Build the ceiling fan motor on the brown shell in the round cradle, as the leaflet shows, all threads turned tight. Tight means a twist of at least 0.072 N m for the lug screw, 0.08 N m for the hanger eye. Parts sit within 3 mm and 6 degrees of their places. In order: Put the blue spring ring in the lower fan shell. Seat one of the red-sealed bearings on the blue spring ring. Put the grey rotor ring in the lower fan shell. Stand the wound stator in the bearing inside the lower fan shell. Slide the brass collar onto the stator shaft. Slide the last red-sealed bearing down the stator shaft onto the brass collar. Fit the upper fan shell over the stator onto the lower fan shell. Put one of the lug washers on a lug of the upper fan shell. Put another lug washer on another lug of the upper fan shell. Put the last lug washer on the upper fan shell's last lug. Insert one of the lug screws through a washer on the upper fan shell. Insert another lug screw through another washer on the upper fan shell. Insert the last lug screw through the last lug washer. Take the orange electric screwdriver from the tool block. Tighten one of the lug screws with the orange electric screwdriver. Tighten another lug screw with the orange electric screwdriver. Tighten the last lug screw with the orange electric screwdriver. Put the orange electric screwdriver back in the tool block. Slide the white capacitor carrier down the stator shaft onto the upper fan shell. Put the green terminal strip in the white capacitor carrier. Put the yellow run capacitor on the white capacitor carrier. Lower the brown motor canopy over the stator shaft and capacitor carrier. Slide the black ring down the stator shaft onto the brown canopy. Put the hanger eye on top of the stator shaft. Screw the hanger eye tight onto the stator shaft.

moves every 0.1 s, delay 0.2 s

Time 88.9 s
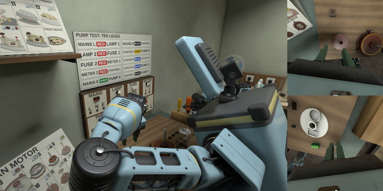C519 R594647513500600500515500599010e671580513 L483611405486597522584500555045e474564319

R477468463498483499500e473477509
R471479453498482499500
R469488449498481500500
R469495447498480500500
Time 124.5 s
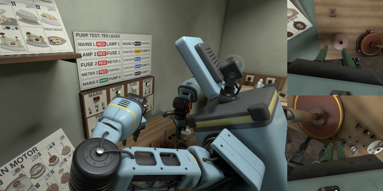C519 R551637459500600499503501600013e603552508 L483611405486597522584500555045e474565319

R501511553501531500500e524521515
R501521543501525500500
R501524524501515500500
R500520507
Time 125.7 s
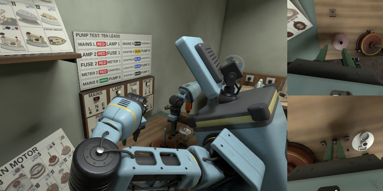C519 R552648491500600500566500575013e617563517 L483611405486597522584500555045e474564319

R498511500
R498509500
R499506499
R500504500
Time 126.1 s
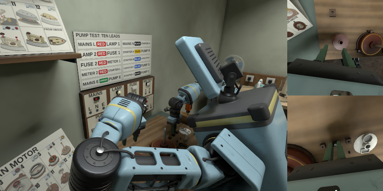C519 R551652490500600500566500575013e615565517 L483611405486597522584500555045e474564319

R500503500
hold
hold
R500501500500500500487
hold
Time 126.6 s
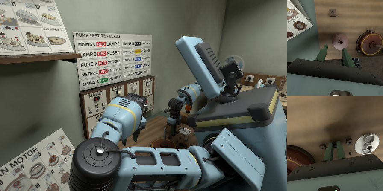C519 R551653490500600500566500575013e615565517 L483611405486597522584500555045e474564319

hold
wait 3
R500494500
R500485500
R499469500
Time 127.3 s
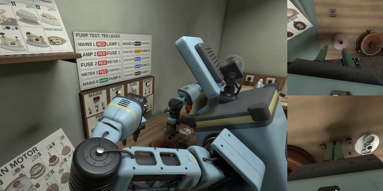C519 R551653490500600500566500575008e616565517 L483611405486597522584500555045e474564319

R496457497e505478494
R482460486e489478490
R468472475e468484485
R458488468e454491481
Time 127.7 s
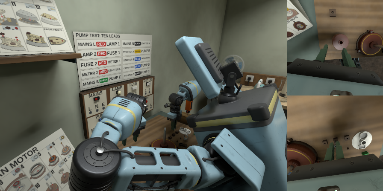C519 R550639489499600500566500575008e616557515 L483611405486597522584500555045e474564319

R455498465
R454504463
R455506464
R458509466
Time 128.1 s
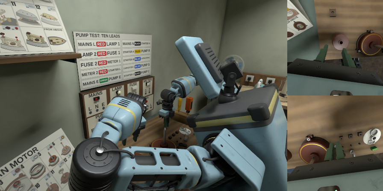C519 R532634475501600500566499575008e595556506 L483611405486597522584500555045e474564319

R464511471
R477513482
R489514492e488506491
R497511498
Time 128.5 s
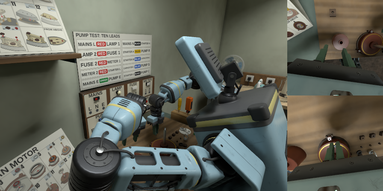C519 R515638462501600500566499575008e579561496 L483611405486597522584500555045e474564319

R499507500
hold
hold
hold
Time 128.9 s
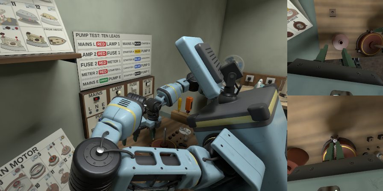C519 R514642461500600500566500575008e578562495 L483611405486597522584500555045e474564319

R500502500498500501500
R500505500497500503500
R500508501495500504500
R499509501494500504500
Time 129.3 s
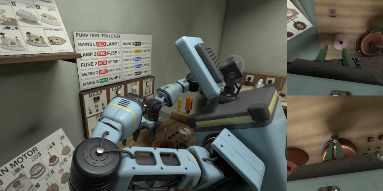C519 R513643461499600499566501575008e578562495 L483611405486597522584500555045e474564319

R499507500496500503500
R499504500498500502500
hold
hold
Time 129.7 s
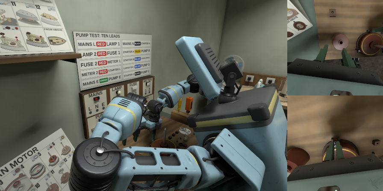C519 R513646461494599492566510575008e581566499 L483611405486597522584500555045e474564319

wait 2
R501501500
R501502500
R500503500
R500503500
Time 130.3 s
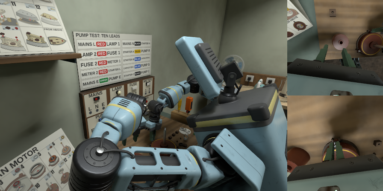C519 R513647461493599492566511574008e581566499 L483611405486597522584500555045e474564319

R500504500
R500504501
R500504501
R500504500
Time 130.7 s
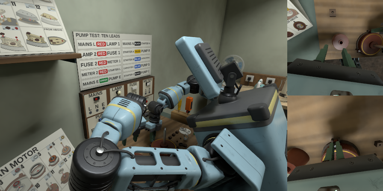C519 R513649461494599491566511574008e581567499 L483611405486597522584500555045e474564319

R500503500
R500502500
R500500500500500500500
hold
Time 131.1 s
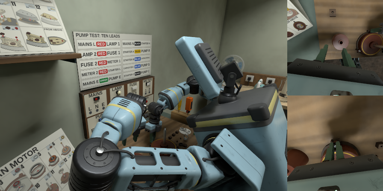C519 R513650461493599492566511574008e580568500 L483611405486597522584500555045e474564319

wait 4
R500500500500500500510
R500500500500500500508
hold
hold
hold
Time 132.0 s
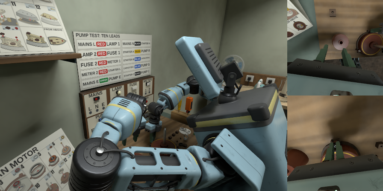C519 R513650461493599492566511574008e580568500 L483611405486597522584500555045e474564319

hold
hold
hold
R501492501
R502482503
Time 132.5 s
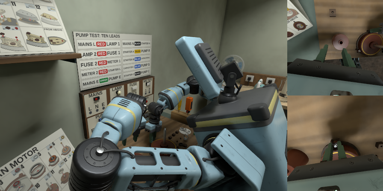C519 R513650461493599492566511574016e581568500 L483611405486597522584500555045e474564319

R505466510500500499500
R509454518
R512446524
R517448529501500499500
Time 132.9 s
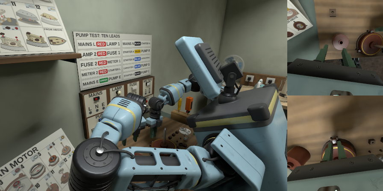C519 R515636465494599492566510574016e586561502 L483611405486597522584500555045e474564319

R525456535
R532464541501500498511e541484515
R537472544501500498500e543489515
R539476546501500498517e545494515
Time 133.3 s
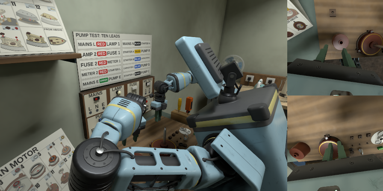C519 R526617480495600493566509575020e601553508 L483611405486597522584500555045e474564319

R541480547501500498500e546498514
R542484547501500498510e544500511
R542486547502500499500
R542487548502500499509
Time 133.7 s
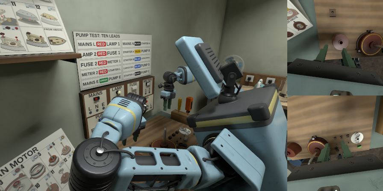C519 R543608500497600495566506575047e621551513 L483611405486597522584500555045e474564319

R543488548502500498500
R543489548
R543490547501500498500e534507501
R543490547501500498500e531506499
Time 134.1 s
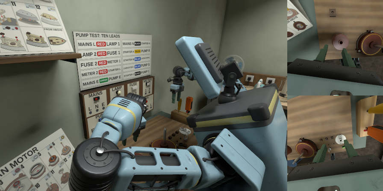C519 R561603520498600497566504575056e639555516 L483611405486597522584500555045e474564319

R543490547e526507499
R544490546501500499503e525507498
R544493543502500499500
R539497534
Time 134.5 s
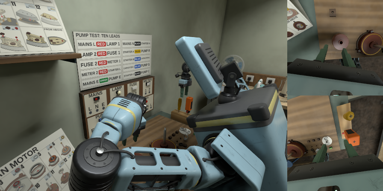C519 R578599538499600498566502575056e649558516 L483611405486597522584500555045e474564319

R522503514
R503508495501500499500
R495509490e500506502
R496506493e498507503
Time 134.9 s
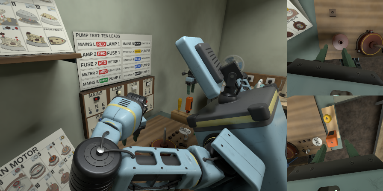C519 R591599548500600499566501575059e657561515 L484611405486597522584500555045e474564319

hold
hold
hold
hold
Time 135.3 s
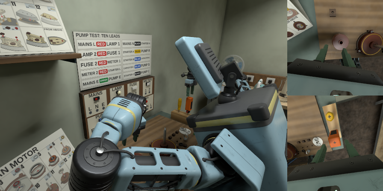C519 R589601546500600500566500575059e658564516 L483611405486597522584500555045e474564319

R500504499
R500508499500501500500
R500513498
R500517498
R500520499
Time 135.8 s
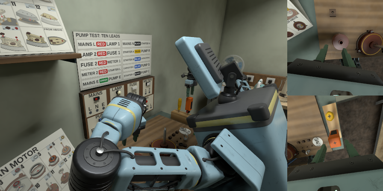C519 R589603545501600500567500575059e658565516 L483611405486597522584500555045e474564319

R501522500
R501522500
R500522500
R500521500
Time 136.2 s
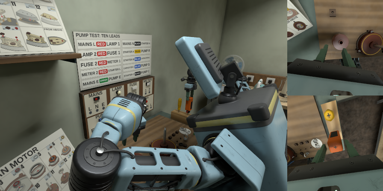C519 R589612545501600500567500575059e660568516 L483611405486597522584500555045e474564319

R500521500
R500519499
R500516499
R501512500
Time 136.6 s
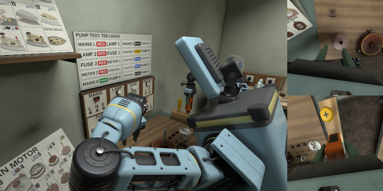C519 R589621545501600499567500575059e660571517 L483611405486597522584500555045e474564319

R500507501
R500503500
hold
hold
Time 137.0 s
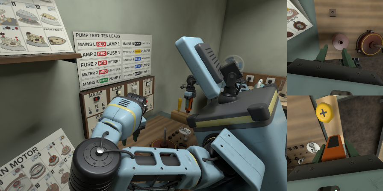C519 R589625545500600500567500575059e661573517 L483611405486597522584500555045e474564319

R500500500500500500460
R500500500500500500460
R500500500500500500460
R500500500500500500490
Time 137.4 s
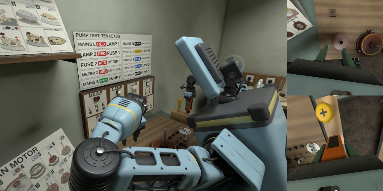C519 R589625545500600500567500574044e661573517 L483611405486597522584500555045e474564319

R500500500500500500490
R500500500500500500490
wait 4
R499493500e500495499
R499483500e499493499
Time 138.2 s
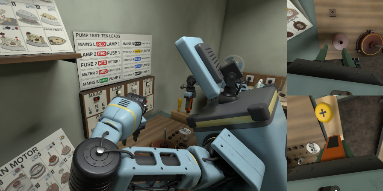C519 R589625545501600500567500574042e661573517 L483611405486597522584500555045e474564319

R499469500e497489499
R499462500e497486498
R499461500
R499467501
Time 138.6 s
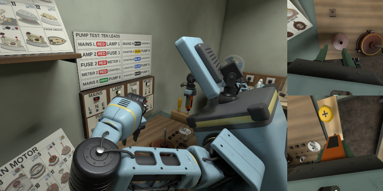C519 R589617545501600500567500574042e660568516 L483611405486597522584500555045e474564319

R494471506
R486476509500499500500
R471486504500498500500
R459495495500497500500
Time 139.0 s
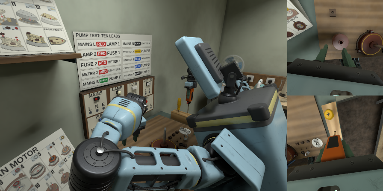C519 R588603547500600500567500575042e655563516 L483611405486597522584500555045e474564319

R455499478500496500500
R457499462500496500500e474489499
R460499453500496500500e475489498
R462499450500496500500e474489497
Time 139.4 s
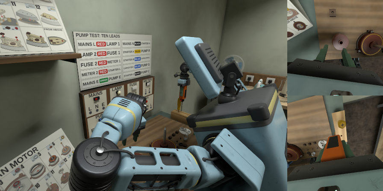C519 R571601541501600499563500578042e641559517 L483611405486597522584500555045e474564319

R463500450500496500500e472490496
R464500449500496500500e469489494
R464500449499496500500e467490493
R464499448499495501500e464490491
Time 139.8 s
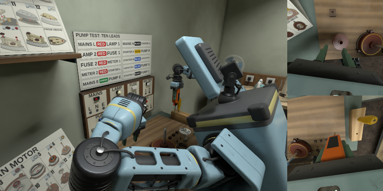C519 R555601520501600500558499581042e629554516 L483611405486597522584500555045e474564319

R465500449500495501500e463490488
R465500449500496500500e460491485
R466499449500496500500e459492483
R466500449500496500500e459493480
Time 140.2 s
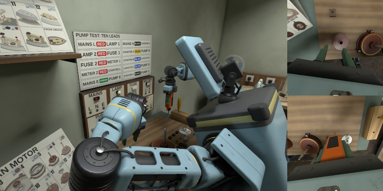C519 R539602498501600499552500585042e612550510 L483611405486597522584500555045e474565319

R466502449499496500500e458495477
R466503449499497500500
R467504452500497501500
R472508458
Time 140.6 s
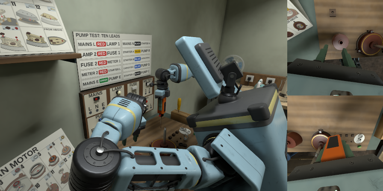C519 R525603476502600499547500588042e594548501 L483611405486597522584500555045e474564319

R482512473500499500500
R492514488500499500500
R498511498
R500507500
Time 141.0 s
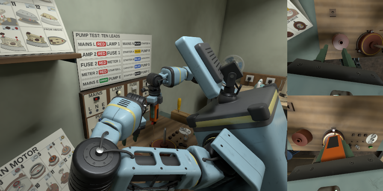C519 R514607460502600499545500589042e583550494 L483611405486597522584500555045e474564319

hold
hold
hold
hold
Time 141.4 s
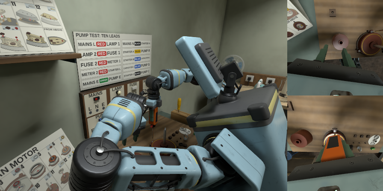C519 R514610460502600499545500589042e583551494 L483611405486597522584500555045e474564319

R500502500
R500505500
R501508500
R501508500
R501507500
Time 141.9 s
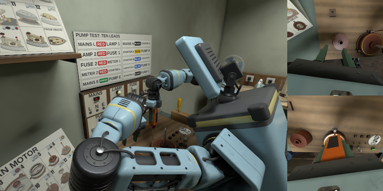C519 R514611460502600499545500589042e582552494 L483611405486597522584500555045e474564319

R500504500
R500502500
hold
hold
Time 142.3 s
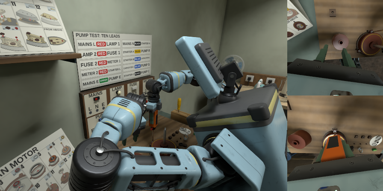C519 R514614460502600499545500589042e582553495 L483611405486597522584500555045e474564319

R500502501
R500503500
R500505500
hold
R500506501
hold
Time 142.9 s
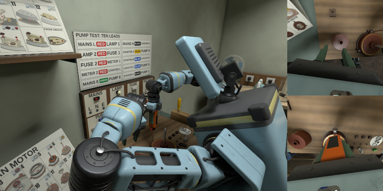C519 R514614460502600499545500589042e582553495 L483611405486597522584500555045e474564319

hold
R500506500
hold
R500506500
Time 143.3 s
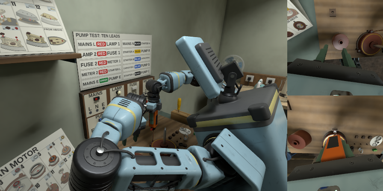C519 R514615460502600499545500589042e582553495 L483611405486597522584500555045e474564319

hold
hold
hold
R500506501
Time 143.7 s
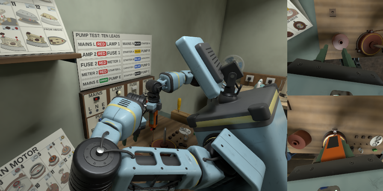C519 R514615460502600499545500589042e582553495 L483611405486597522584500555045e474564319

hold
R500506500
R500506500
hold
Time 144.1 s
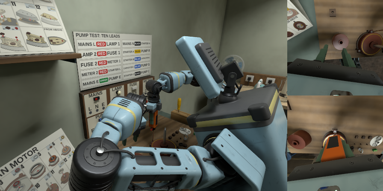C519 R514615460502600499545500589042e582553495 L483611405486597522584500555045e474564319

hold
hold
R500506501
hold
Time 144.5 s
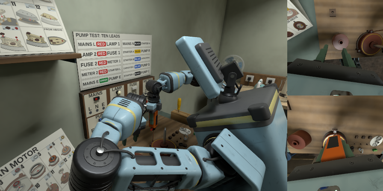C519 R514615460502600499545500589042e582553495 L483611405486597522584500555045e474564319

R500506500
R500506500
hold
hold
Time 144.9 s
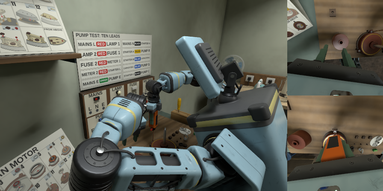C519 R514615460502600499545500589042e582554495 L483611405486597522584500555045e474564319

hold
R500506500
hold
hold
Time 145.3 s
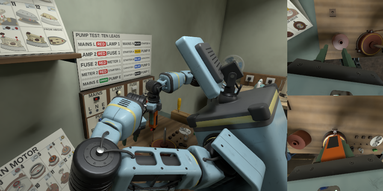C519 R514615460502600499545500589042e582554495 L483611405486597522584500555045e474564319

R500505501
hold
R500506501
hold
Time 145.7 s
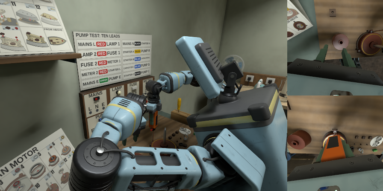C519 R514615460502600499544500590042e582554495 L483611405486597522584500555045e474564319

hold
R500506500
hold
hold
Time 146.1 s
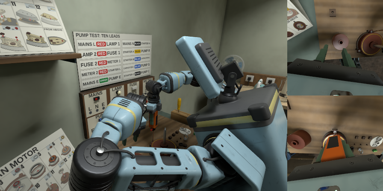C519 R514615460502600499544500590042e582554495 L483611405486597522584500555045e474564319

hold
hold
hold
hold
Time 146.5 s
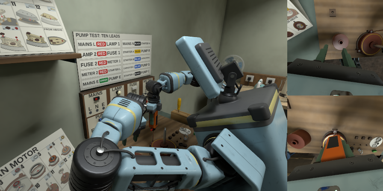C519 R514615460502600499543500590042e582554495 L483611405486597522584500555045e474564319

R500504500500499500500
R500503500500496500500
R500500501500496500500
R500498501
R500495500
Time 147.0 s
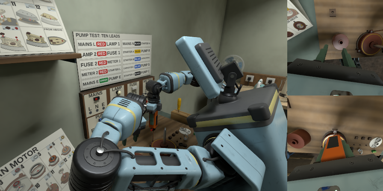C519 R514615460502600499541500591042e582554495 L483611405486597522584500555045e474564319

R500492500
R500493500
hold
hold
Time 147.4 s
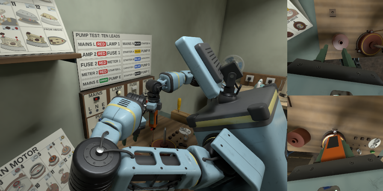C519 R514614460502600499539500592042e582553495 L483611405486597522584500555045e474564319

hold
R500493500
R501485497
R504477486500501500500
